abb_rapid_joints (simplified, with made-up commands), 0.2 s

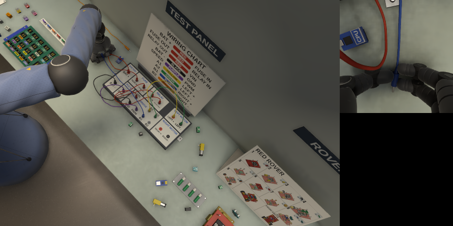R joints 96 16 -122 83 -60 9 -21, 842 -50 2, 0 0 -100, -100 1 0, 5, tips 0 -16 159, 15 11 160, -15 12 160. Torso joints 720. Base. Camera 619 -747 1277, 28 17 -94, 83 -53 15
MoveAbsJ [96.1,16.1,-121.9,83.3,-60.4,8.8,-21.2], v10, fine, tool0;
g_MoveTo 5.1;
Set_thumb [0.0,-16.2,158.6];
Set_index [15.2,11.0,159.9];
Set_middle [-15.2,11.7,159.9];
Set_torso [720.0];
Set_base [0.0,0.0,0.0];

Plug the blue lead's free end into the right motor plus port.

MoveAbsJ [96.0,16.0,-121.9,83.3,-60.4,8.8,-21.2], v10, fine, tool0;
g_MoveTo 0.0;
Set_thumb [0.0,-13.2,157.3];
Set_index [15.2,8.6,158.7];
Set_middle [-15.2,9.1,158.7];
Set_base [0.1,0.1,0.0];
